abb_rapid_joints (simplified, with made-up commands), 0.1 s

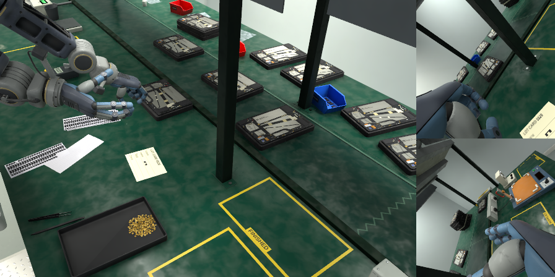R joints 42 -3 25 147 27 -43 98, 618 -303 438, 100 -2 5, 0 -90 -43, 81, tips 13 -10 103, 18 89 104, 3 90 105, -11 90 102. L joints -41 32 -22 108 12 2 5, 733 -81 237, 7 -1 -100, -98 16 -7, 9, tips 14 -24 91, 15 -54 92, 5 -37 62, -8 -34 55. Torso joints 547. Camera 390 -988 849, 44 65 -62, 83 -56 0
T_ROB_R: MoveAbsJ [41.5,-3.2,25.4,146.7,26.8,-43.4,97.9], v10, fine, tool0;
T_ROB_R: g_MoveTo 80.6;
T_ROB_R: Set_thumb [12.5,-10.3,103.3];
T_ROB_R: Set_index [17.8,89.0,104.3];
T_ROB_R: Set_middle [3.3,89.6,105.3];
T_ROB_R: Set_ring [-10.6,89.9,102.2];
T_ROB_L: MoveAbsJ [-40.9,32.0,-22.2,107.7,12.1,2.3,5.0], v10, fine, tool0;
T_ROB_L: g_MoveTo 8.5;
T_ROB_L: Set_thumb [14.4,-24.2,90.6];
T_ROB_L: Set_index [15.0,-54.0,91.9];
T_ROB_L: Set_middle [5.4,-36.7,62.2];
T_ROB_L: Set_ring [-8.5,-34.0,55.3];
Set_torso [547.1];

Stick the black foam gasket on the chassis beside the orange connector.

T_ROB_R: MoveAbsJ [41.9,-3.9,25.6,146.4,26.7,-42.4,97.9], v100, fine, tool0;
T_ROB_L: MoveAbsJ [-41.9,31.8,-23.4,107.6,20.3,2.9,-3.0], v150, fine, tool0;
T_ROB_L: g_MoveTo 8.8;
T_ROB_L: Set_thumb [14.9,-24.6,91.1];
T_ROB_L: Set_index [15.0,-54.2,91.9];
T_ROB_L: Set_middle [5.4,-36.6,63.0];
T_ROB_L: Set_ring [-7.7,-34.0,55.3];
Set_torso [530.1];
